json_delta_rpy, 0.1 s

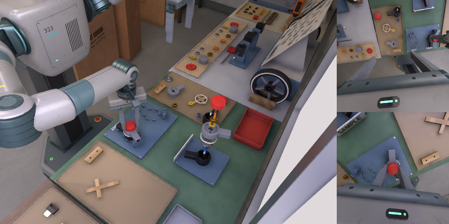R 497 -68 883, 0 0 -100, -60 -80 0, 42. L 498 257 1134, 0 0 -100, 0 -100 0, 128. Base. Camera 940 -518 1642, -35 58 -74, 83 55 4

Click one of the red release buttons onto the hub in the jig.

{"right": {"position": {"x": 0.2, "y": 0.0, "z": -2.9}, "grip": 0.25}, "left": {"position": {"x": 4.6, "y": -1.3, "z": 0.3}, "rotation": {"roll": -0.1, "pitch": 0.0, "yaw": -1.5}}}
